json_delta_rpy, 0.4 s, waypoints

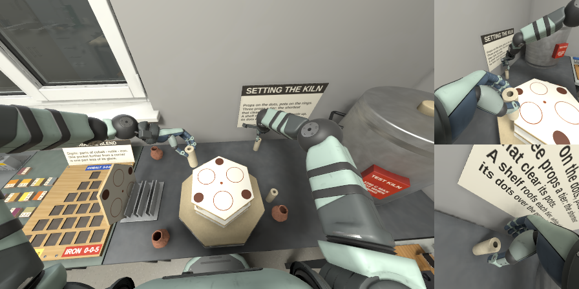R 689 -281 120, 1 0 -100, 87 -50 1, 62, tips 13 2 105, 18 77 105, 3 77 105, -11 77 102. L 452 67 310, -42 -56 -71, -80 60 0, 25, tips 13 -20 104, 18 -57 105, 4 -59 105, -11 -52 102. Base. Head -4 49. Camera 133 -5 699, 66 -5 -75, -7 -100 0

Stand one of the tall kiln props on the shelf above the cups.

{"right": {"position": {"x": 0.5, "y": 0.2, "z": -0.5}, "thumb": {"thumb_x": 0.1, "thumb_y": 0.0, "thumb_z": 0.0}, "index": {"index_x": 0.0, "index_y": 0.2, "index_z": 0.0}, "middle": {"middle_x": 0.0, "middle_y": 0.2, "middle_z": 0.0}, "ring": {"ring_x": 0.0, "ring_y": 0.2, "ring_z": 0.0}}, "left": {"position": {"x": -94.0, "y": -16.7, "z": 3.6}, "rotation": {"roll": -0.2, "pitch": 0.4, "yaw": -30.3}, "grip": 0.13, "thumb": {"thumb_x": 1.0, "thumb_y": -14.1, "thumb_z": -3.2}, "index": {"index_x": -0.7, "index_y": 7.1, "index_z": -1.9}, "middle": {"middle_x": -0.5, "middle_y": 5.7, "middle_z": -1.7}, "ring": {"ring_x": 0.2, "ring_y": 1.4, "ring_z": -0.4}}, "base": {"forward": 0.1, "left": 0.1, "turn_left": 0.0}}
